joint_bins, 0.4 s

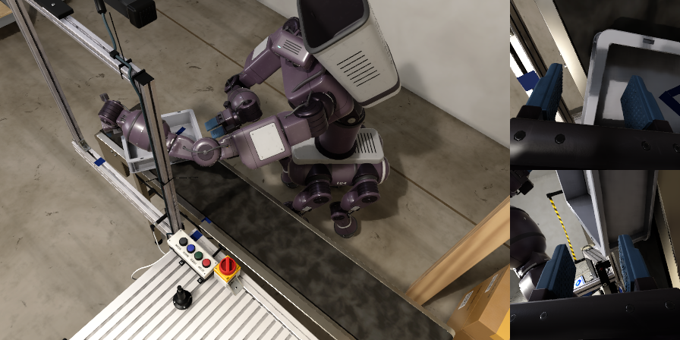R joints 81 15 -59 123 -23 -99 -33, 598 131 99, 90 25 -37, -35 -10 -93, 50. L joints 110 39 -31 50 -111 91 -48, 947 134 110, 9 -37 -93, -96 -27 1, 66. Torso joints 55. Camera 555 1171 1346, -8 -56 -82, -100 5 6

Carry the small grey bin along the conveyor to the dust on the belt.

127 129 128 125 128 131 129 135 126 127 127 127 127 125 127 179 128
